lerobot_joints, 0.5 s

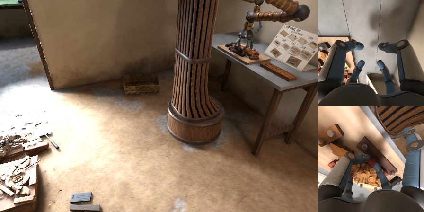R joints 36 70 -124 128 54 -76 10, 386 -47 76, -2 4 -100, -2 100 4, 19, tips 0 -18 178, 116 0 176, 0 21 178, -115 0 177. L joints 44 71 -99 95 70 -83 -80, 688 194 142, 0 0 -100, 70 71 0, 67, tips 0 43 179, 43 0 179, 0 -44 179, -44 0 179. Torso joints 464. Base. Camera -1058 -1568 808, 31 75 -58, 93 -37 1
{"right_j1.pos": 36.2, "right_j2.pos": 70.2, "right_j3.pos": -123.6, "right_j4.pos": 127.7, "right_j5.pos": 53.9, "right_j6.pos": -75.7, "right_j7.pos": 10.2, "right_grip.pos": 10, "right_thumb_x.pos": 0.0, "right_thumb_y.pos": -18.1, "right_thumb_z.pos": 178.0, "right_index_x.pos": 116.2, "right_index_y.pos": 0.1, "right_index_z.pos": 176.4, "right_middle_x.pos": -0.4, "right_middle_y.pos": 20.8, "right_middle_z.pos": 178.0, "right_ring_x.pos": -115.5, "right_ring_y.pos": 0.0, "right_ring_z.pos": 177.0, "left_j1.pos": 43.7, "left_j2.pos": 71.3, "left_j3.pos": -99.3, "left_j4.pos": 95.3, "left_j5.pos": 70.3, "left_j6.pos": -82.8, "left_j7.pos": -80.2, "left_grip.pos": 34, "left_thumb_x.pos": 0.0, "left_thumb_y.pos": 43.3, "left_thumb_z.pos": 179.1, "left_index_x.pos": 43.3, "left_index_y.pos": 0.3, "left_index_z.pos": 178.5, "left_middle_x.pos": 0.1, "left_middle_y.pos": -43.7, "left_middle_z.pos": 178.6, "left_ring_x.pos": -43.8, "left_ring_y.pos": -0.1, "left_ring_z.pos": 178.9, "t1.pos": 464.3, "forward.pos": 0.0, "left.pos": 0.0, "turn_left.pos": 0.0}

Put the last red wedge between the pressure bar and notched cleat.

{"right_j1.pos": 35.4, "right_j2.pos": 70.0, "right_j3.pos": -123.6, "right_j4.pos": 127.2, "right_j5.pos": 53.8, "right_j6.pos": -76.4, "right_j7.pos": 10.7, "right_grip.pos": 2, "right_thumb_x.pos": 0.0, "right_thumb_y.pos": -2.1, "right_thumb_z.pos": 169.1, "right_index_x.pos": 116.5, "right_index_y.pos": 0.1, "right_index_z.pos": 176.0, "right_middle_x.pos": -0.3, "right_middle_y.pos": -3.4, "right_middle_z.pos": 163.2, "right_ring_x.pos": -115.6, "right_ring_y.pos": 0.0, "right_ring_z.pos": 176.9, "left_j1.pos": 43.7, "left_j2.pos": 71.3, "left_j3.pos": -99.3, "left_j4.pos": 95.3, "left_j5.pos": 70.3, "left_j6.pos": -82.8, "left_j7.pos": -80.2, "left_grip.pos": 34, "left_thumb_x.pos": 0.0, "left_thumb_y.pos": 43.4, "left_thumb_z.pos": 179.1, "left_index_x.pos": 43.4, "left_index_y.pos": 0.4, "left_index_z.pos": 178.5, "left_middle_x.pos": 0.1, "left_middle_y.pos": -43.8, "left_middle_z.pos": 178.6, "left_ring_x.pos": -43.2, "left_ring_y.pos": -0.3, "left_ring_z.pos": 178.8, "t1.pos": 464.4, "forward.pos": 0.0, "left.pos": 0.0, "turn_left.pos": 0.0}
